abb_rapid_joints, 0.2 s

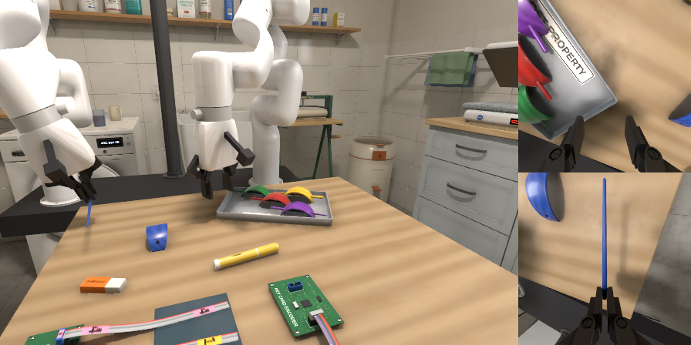R joints 25 -12 -3 147 24 48 -8, 378 -147 81, -11 30 -95, 20 -93 -32, 6. L joints -118 9 148 141 -7 47 72, 395 133 75, 0 1 -100, 59 -81 -1, 54. Camera 1013 92 309, -93 21 -32, 22 98 0
T_ROB_R: MoveAbsJ [24.6,-12.4,-3.5,146.5,24.2,48.0,-8.3], vmax, fine, tool0;
T_ROB_R: g_MoveTo 5.6;
T_ROB_L: MoveAbsJ [-117.6,8.8,148.4,141.3,-6.8,46.8,71.6], vmax, fine, tool0;
T_ROB_L: g_MoveTo 54.1;

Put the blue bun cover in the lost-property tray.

T_ROB_R: MoveAbsJ [25.6,-11.7,-8.0,146.6,33.3,52.8,-22.7], vmax, fine, tool0;
T_ROB_R: g_MoveTo 0.0;
T_ROB_L: MoveAbsJ [-113.3,-1.0,146.3,132.5,0.8,46.7,58.9], vmax, fine, tool0;
